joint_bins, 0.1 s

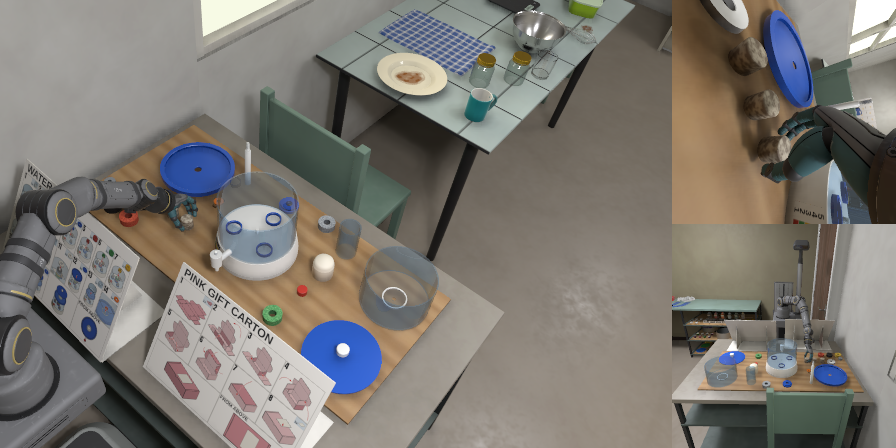R joints -35 71 -20 65 -25 13 29, 641 185 34, 12 -32 -94, 94 34 0, 45, tips 12 11 105, 20 68 105, 5 69 106. Torso joints 579. Base. Camera -45 -706 1317, 57 34 -75, 62 -78 11

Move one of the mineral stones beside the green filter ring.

128 128 128 128 128 128 128 136 128 130 128 128 126 128 128 126 128 128 128 128 128
